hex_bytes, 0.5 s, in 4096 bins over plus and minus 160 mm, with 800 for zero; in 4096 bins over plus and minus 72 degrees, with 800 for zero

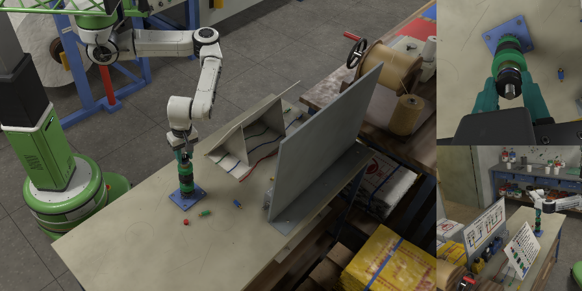R -121 999 920, 0 100 0, 86 0 51, 32. Base. Camera 1231, 0 72 70, 100 0 0

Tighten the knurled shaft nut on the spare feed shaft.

8008008007FF8008D9898800800800
